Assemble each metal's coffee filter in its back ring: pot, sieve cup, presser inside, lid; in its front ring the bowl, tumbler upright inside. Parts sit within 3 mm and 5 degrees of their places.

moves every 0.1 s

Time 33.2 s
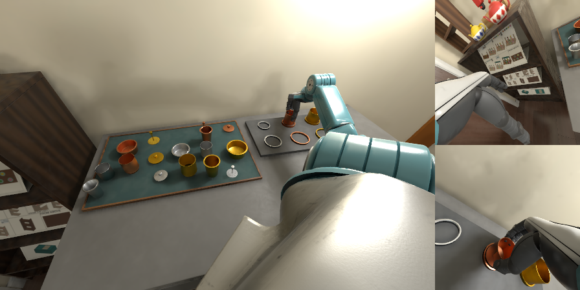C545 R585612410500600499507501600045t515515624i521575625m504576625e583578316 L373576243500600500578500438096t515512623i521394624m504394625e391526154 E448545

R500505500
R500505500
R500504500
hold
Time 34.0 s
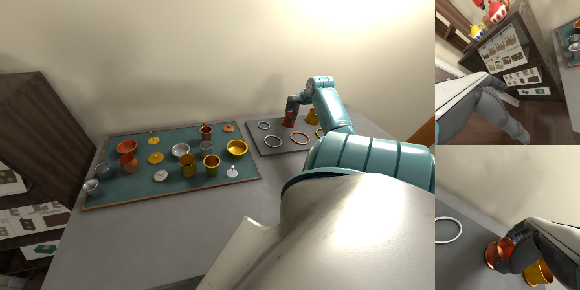C545 R585614410500600499506501600045t516515624i521575625m504575625e582579316 L373576243500600500578500438096t515512623i521394624m504394625e391526154 E448545

R500500500500496500500t499500500i500499500m501500500
Rt499499500i500501500m500501500
Rt499499500i500502500m500502500
Rt500499500i500502500m500502500
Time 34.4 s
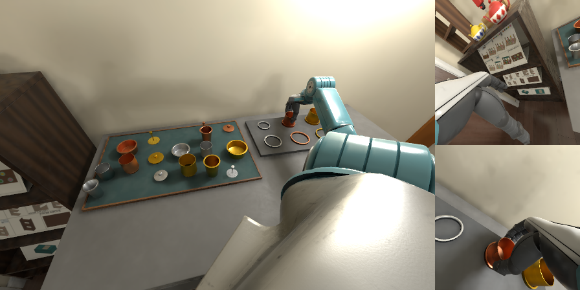C545 R585614410500600499503501600049t515513624i522577625m504577625e583579316 L373576243500600500578500438096t515512623i521394624m504394625e391526154 E448545

R500498500t500498500i500503500m500503500
R500492500t500492500i500508500m500508500
R499484500t500494500
R494474498500499500500t500497500
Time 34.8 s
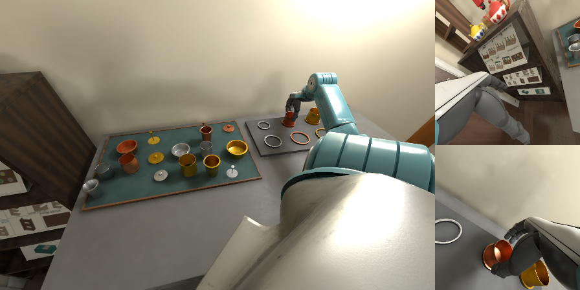C545 R584610410500600500503500600063t515507625i522585625m504585625e583578316 L373576243500600500578500438096t515512623i521394624m504394625e391526154 E448545

R486469494500497500500
R471476488500495500500
R457487482500494500500
R449496479500493500500
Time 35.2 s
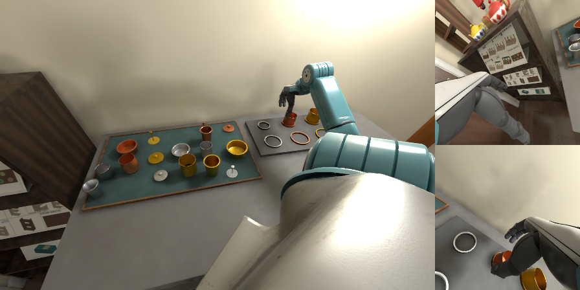C545 R571601405501600500496500600063t515507624i522585625m504586625e584579315 L373576243500600500578500438096t515512623i521394624m504394625e391526154 E448545

R446499479500492500500
R446501478499491501500
R446501478499491501500e496506498
R446502478499491501500
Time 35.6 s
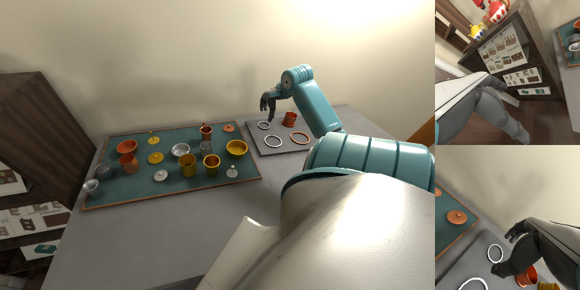C545 R551601397501600500485500599063t515507624i522585625m504586625e582583313 L373576243500600500578500438096t515512623i521394624m504394625e391526154 E448545

R446502478499491501500
R446501479500491501500
R446500479500490501500
R446500479500490500500
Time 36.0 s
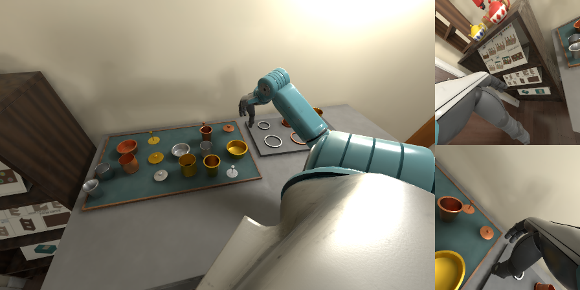C545 R526602387501600500471500596063t515507624i522585625m504586625e578584315 L373576243500600500578500438096t515512623i521394624m504394625e391526154 E448545

R446501479500490500500
R447501478499490501500
R447501478499489501500
R447501479500489501500
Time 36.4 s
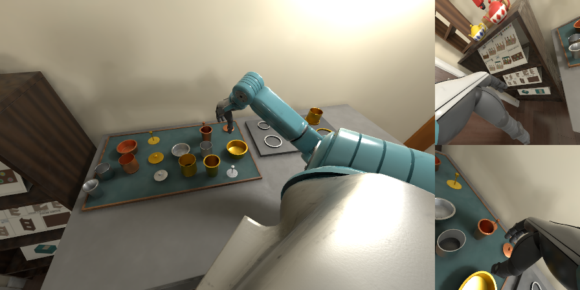C545 R504602378501600500457500590063t515507624i522585625m504586625e571584320 L373576243500600500578500438096t515512623i521394624m504394625e391526154 E448545

R447501479500490501500
R446500478500490501500
R446500479500489501500
R447501479500489501500
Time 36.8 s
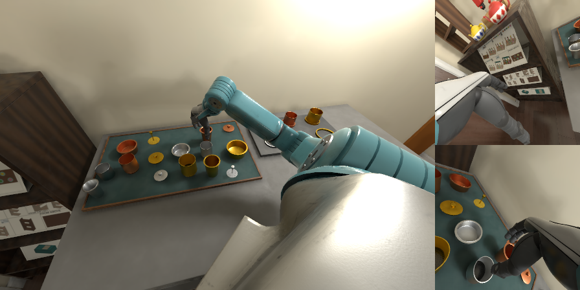C545 R481602369501600500444500583063t515507624i522585625m504586625e559585326 L373576243500600500578500438096t515512623i521394624m504394625e391526154 E448545

R447501479500490501500
R446501478500490501500
R446501478500490500500
R447501478500490500500
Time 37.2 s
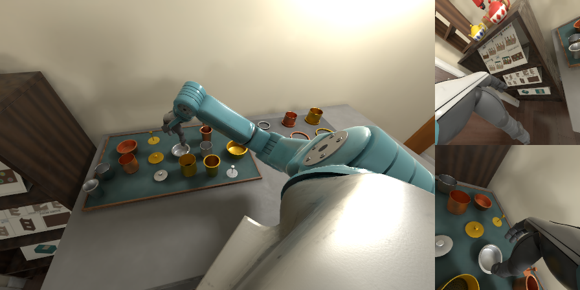C545 R462603361501600500434500575063t515507624i522585625m504586625e541587329 L373576243500600500578500438096t515512623i521394624m504394625e391526154 E448545

R447500478500490501500
R447500479500490501500
R447501479500491501500
R447501478500491501500
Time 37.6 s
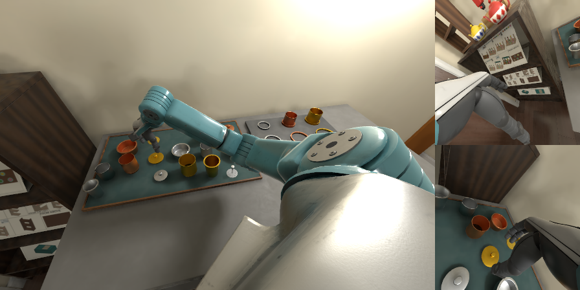C545 R437603351500600500423500564063t515507624i522585625m504586625e522587327 L373576243500600500578500438096t515512623i521394624m504394625e391526154 E448545

R447501478500491501500
R446500479500492500500
R447500479500492500500
R449500479500492501500
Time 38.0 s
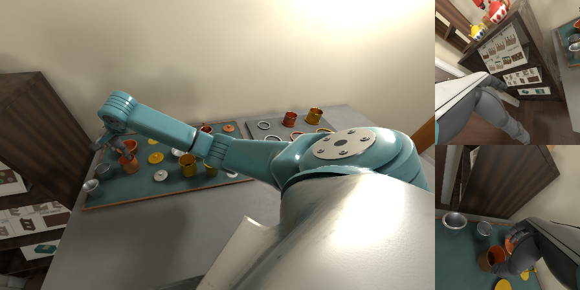C545 R414603343501600500416501554063t515507624i522585625m504586625e504583322 L373576243500600500578500438096t515512623i521394624m504394625e391526154 E448545

R452502480500493501500
R460506484500495501500
R470511488500496501500
R484514494
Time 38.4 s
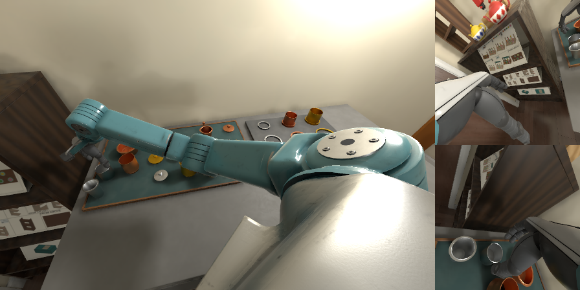C545 R399606336501600500412501548063t515507624i522585625m504586625e491577316 L373576243500600500578500438096t515512623i521394624m504394625e391526154 E448545

R495513498
R500509500
hold
hold
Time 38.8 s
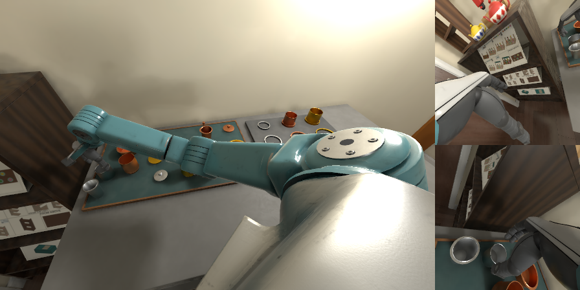C545 R399609336500600500412500548063t515507624i522585625m504586625e490578315 L373576243500600500578500438096t515512623i521394624m504394625e391526154 E448545

hold
R500506501t500503500i499497500m500497500
R500513502t500506500i499495500m500495500
R500517501i500495500
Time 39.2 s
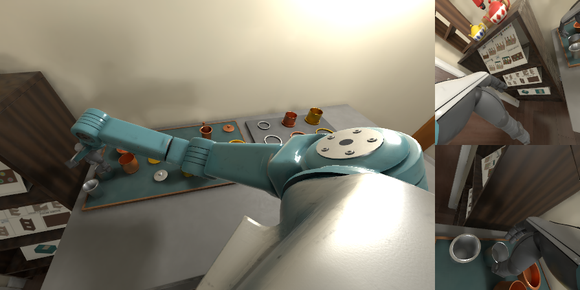C545 R399612337500600500412500548056t515511625i521582625m504582625e490579315 L373576243500600500578500438096t515512623i521394624m504394625e391526154 E448545

R500517500t500505500i500495500m500495500
R500515500t500504500i500495500m500495500
R500511500t500504500i500495500m500495500
R500506500t500504500i500495500m500495500
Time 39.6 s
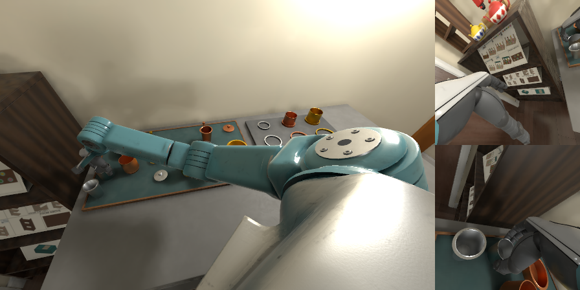C545 R399618337500600500412500548046t515515625i521576625m504576625e491581314 L373576243500600500578500438096t515512623i521394624m504394625e391526154 E448545

Rt500504500i500495500m500496500
Rt500499500i500495500m500496500
Ri500500499m500496500
Rt500504499i500498499m500500501
Rt501512498i500495499m500500499
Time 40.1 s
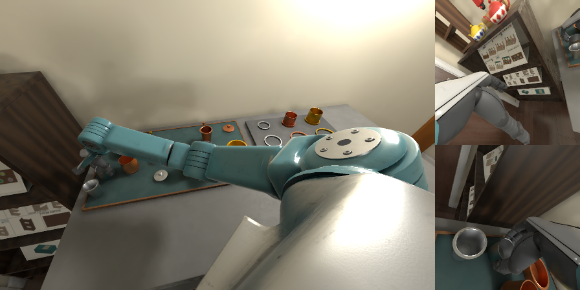C545 R399618337500600500412500548043t515516624i521574625m504573626e491581313 L373576243500600500578500438096t515512623i521394624m504394625e391526154 E448545

Rt501518497i500491499m500498499
Ri500489498m500496498
R499497500i499488498m500495499
R499493500t501515498
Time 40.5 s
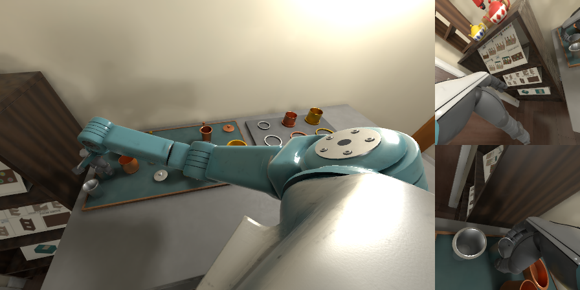C545 R399617337500600500412500548040t515518624i521574625m504573625e491581314 L373576243500600500578500438096t515512623i521394624m504394625e391526154 E448545

R500488500
R500484500
R500483500
R500485500
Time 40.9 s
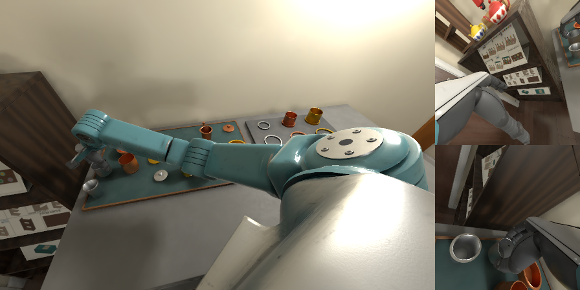C545 R399612337500600500412500548040t515518624i521573625m504573625e490579314 L373576243500600500578500438096t515512623i521394624m504394625e391526154 E448545

R500491500
hold
hold
hold
R501493500
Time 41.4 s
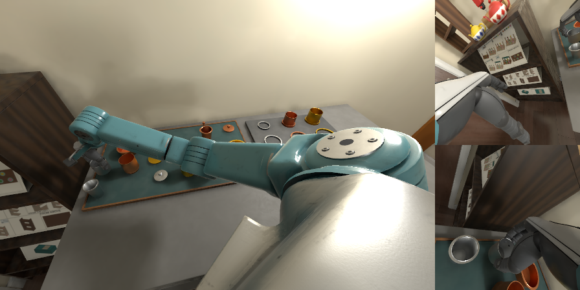C545 R399610337500600500412500548040t515518624i521573625m504573625e490578315 L373576243500600500578500438096t515512623i521394624m504394625e391526154 E448545

R503484501500501500500
R510475505500503500500
R518471508500505500500
R531474514500506500500
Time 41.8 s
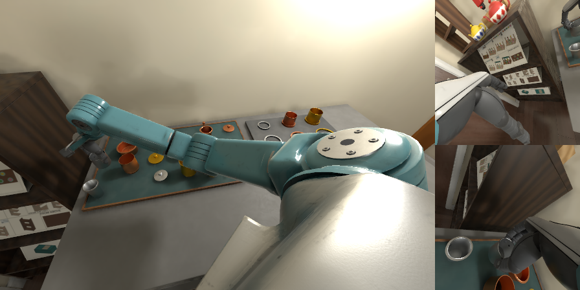C545 R403601338500600500414500551040t515518624i521573625m504573625e492577318 L373576243500600500578500438096t515512623i521394624m504394625e391526154 E448545

R543481519500507500500e529506520
R550490522500507500500
R552496523500508500500
R552500523499508499500
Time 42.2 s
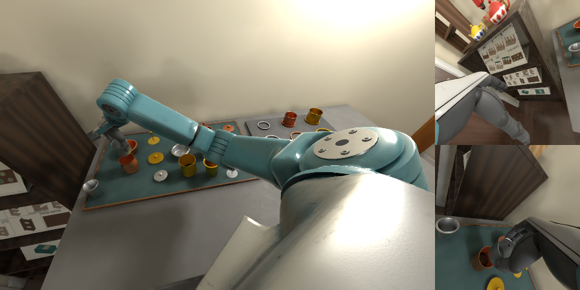C545 R419596346499600501419499559040t515518624i521573625m504573625e506582325 L373576243500600500578500438096t515512623i521394624m504394625e391526154 E448545

R552501523499509499500
R552502523499509499500
R552502523500509500500
R552501523500509500500
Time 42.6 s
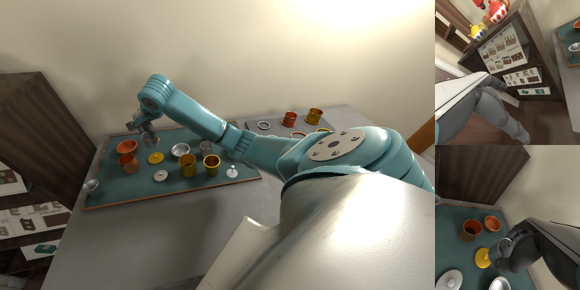C545 R443596356498600500428499570040t515518624i521573625m504573625e523585329 L373576243500600500578500438096t515512623i521394624m504394625e391526154 E448545

R552501523500510500500
R552501523499510499500
R552501523499509499500
R552501523500510500500
